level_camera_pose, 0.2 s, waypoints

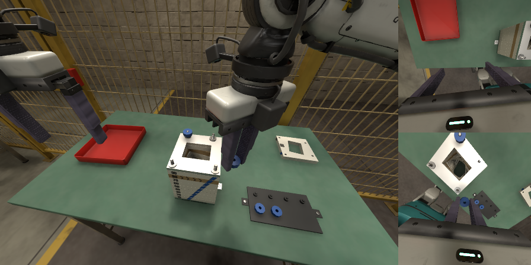R 76 239 182, 0 100 1, 88 0 47, 28. L -294 206 224, 0 100 0, 100 0 -3, 128. Base. Head 1 41. Camera 472, 0 65 76, 100 0 0
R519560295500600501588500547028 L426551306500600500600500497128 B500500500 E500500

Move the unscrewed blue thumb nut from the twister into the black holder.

R529567294500600500600500510015
